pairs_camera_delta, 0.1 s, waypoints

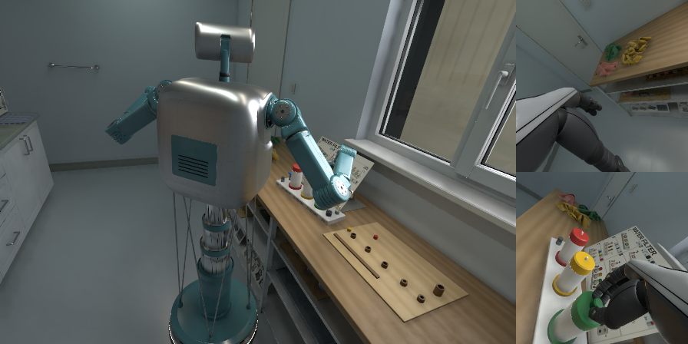R 333 43 1284, -13 86 50, 13 -48 87, 13, tips 15 33 124, 24 61 126, 7 61 126. L -478 -250 1496, -8 90 43, -38 37 -85, 96, tips 15 12 123, 21 -106 124, 4 -106 125. Base. Camera 741, 8 -90 -43

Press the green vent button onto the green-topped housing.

R: position x=+12 y=-18 z=-31 rotation rx=-0.9 ry=+5.4 rz=+2.0 grip=+15 thumb thumb_x=+0 thumb_y=-7 thumb_z=+0 index index_x=+0 index_y=+8 index_z=-1 middle middle_x=+0 middle_y=+8 middle_z=-1 | L: position x=+0 y=+1 z=+0 | base forward=+0 left=+0 turn_left=+0.0
